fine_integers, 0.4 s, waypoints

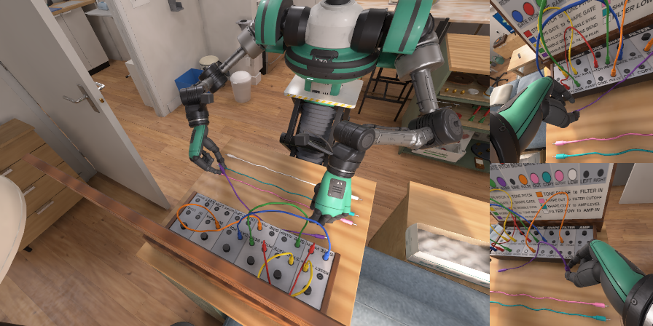R 546 -157 147, -5 65 -76, 95 -19 -23, 0, tips 13 37 125, 16 57 125, 7 44 66, -10 42 59, -21 40 54. L 555 127 112, -8 -21 -97, -97 -23 13, 9, tips 15 -30 125, 16 -64 126, 7 -44 74, -9 -40 66, -21 -39 59. Base. Camera 877 145 635, -57 -37 -73, -46 88 -8
54555,-15680,14692,-20012,-15045,-4951,0,1283,3672,12458,1594,5741,12535,686,4367,6646,-1032,4173,5891,-2144,4023,5361,55458,12717,11198,23017,-18038,918,888,1466,-2998,12461,1571,-6383,12593,657,-4389,7432,-947,-4012,6556,-2118,-3868,5939,0,0,0

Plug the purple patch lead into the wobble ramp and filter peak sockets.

54556,-15676,14691,-20007,-15044,-4952,0,1429,4342,12267,1692,5051,12330,682,4368,6660,-1044,4187,5890,-2132,4064,5318,55701,13850,9025,24599,-19480,-1983,921,1478,-3020,12462,1482,-6384,12593,657,-4386,7348,-948,-4015,6568,-2100,-3868,5944,5,-2,-1
